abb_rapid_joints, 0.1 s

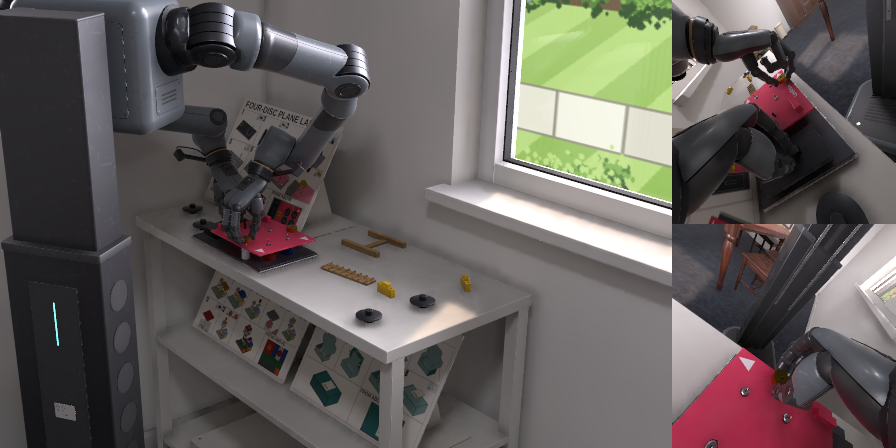R joints 55 56 -98 88 -64 61 56, 339 -156 67, 0 -1 -100, -86 51 0, 18, tips 16 28 123, 25 63 124, 6 61 123, -13 40 60. L joints 44 16 -60 66 84 -69 -80, 481 -47 47, 0 0 -100, 52 86 0, 8, tips 16 -33 123, 24 -57 125, 6 -58 125, -14 -43 56. Torso joints 771. Base. Camera -1542 -1036 849, 89 31 -34, 33 -94 0
T_ROB_R: MoveAbsJ [54.8,55.9,-98.2,87.5,-64.4,61.0,55.6], vmax, fine, tool0;
T_ROB_R: g_MoveTo 17.7;
T_ROB_R: Set_thumb [16.2,28.1,123.0];
T_ROB_R: Set_index [25.0,63.3,124.0];
T_ROB_R: Set_middle [5.6,61.3,123.2];
T_ROB_R: Set_ring [-13.3,40.3,59.8];
T_ROB_L: MoveAbsJ [44.3,15.6,-59.6,65.7,84.3,-68.5,-79.9], vmax, fine, tool0;
T_ROB_L: g_MoveTo 8.5;
T_ROB_L: Set_thumb [16.5,-32.6,123.3];
T_ROB_L: Set_index [24.4,-57.4,124.8];
T_ROB_L: Set_middle [5.6,-57.9,124.8];
T_ROB_L: Set_ring [-13.6,-43.0,56.3];
Set_torso [771.4];
Set_base [0.0,0.0,0.0];

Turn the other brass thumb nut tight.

T_ROB_R: MoveAbsJ [54.0,57.0,-97.7,88.3,-63.7,59.3,57.4], vmax, fine, tool0;
T_ROB_R: g_MoveTo 3.1;
T_ROB_R: Set_thumb [19.2,46.3,117.7];
T_ROB_R: Set_index [24.0,54.4,121.7];
T_ROB_R: Set_middle [5.6,55.8,121.1];
T_ROB_R: Set_ring [-13.2,40.8,58.1];
T_ROB_L: MoveAbsJ [44.3,15.3,-59.7,64.8,84.3,-68.3,-80.5], vmax, fine, tool0;
T_ROB_L: g_MoveTo 0.0;
T_ROB_L: Set_thumb [17.7,-50.6,117.3];
T_ROB_L: Set_index [23.5,-46.7,120.8];
T_ROB_L: Set_middle [5.6,-50.0,121.9];
T_ROB_L: Set_ring [-13.5,-43.0,56.4];
